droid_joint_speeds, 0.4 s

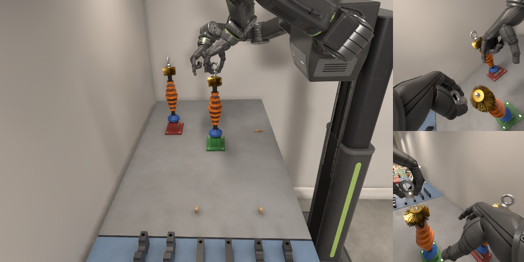R joints 38 62 -37 113 97 -59 16, 462 -175 300, -29 50 -82, 87 50 0, 47, tips 13 -1 105, 12 79 106, 6 36 62, -8 34 55, -18 33 50. L joints 123 9 -113 122 73 -73 116, 413 -42 345, 0 1 -100, -100 0 0, 15, tips 12 -24 104, 18 -51 105, 3 -52 105, -10 -46 102, -23 -72 92. Torso joints 839. Base. Camera 412 975 663, 7 -87 -49, -100 -5 -4

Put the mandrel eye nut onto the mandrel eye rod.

[0.00, 0.00, 0.00, 0.00, 0.00, 0.00, 0.00, 0.42, 0.000, 0.000, 0.000, 0.000, 0.000, 0.000, 0.000, 0.000, 0.000, 0.000, 0.000, 0.000, 0.000, 0.000, 0.000, 0.05, -0.30, -0.05, -0.24, 0.11, 0.12, 0.06, 1.00, 0.000, 0.000, 0.000, 0.000, 0.000, 0.000, 0.000, 0.000, 0.000, 0.000, 0.000, 0.000, 0.000, 0.000, 0.000, -0.002, 0.000, 0.000, 0.000]
